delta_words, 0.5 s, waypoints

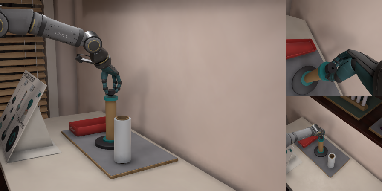R -123 252 1192, 0 100 -1, 62 1 79, 30, tips 13 18 105, 17 61 106, 3 60 105. Base. Camera 1241, 0 22 98, 100 -1 0

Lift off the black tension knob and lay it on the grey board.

R left 1 down 1 cw 42 open 12t500494500i500507500m500507500 B500500500
